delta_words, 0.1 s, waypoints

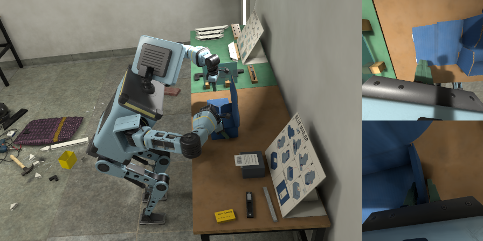R 102 1303 1443, 45 89 1, 2 0 -100, 24. L 68 1227 1813, 1 100 -1, -29 -1 -96, 0. Base. Camera 1326, -8 63 78, 99 12 0

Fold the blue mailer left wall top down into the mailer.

R down 2 tipnear 1 L right 7 down 34 away 43 ccw 18 B500500500
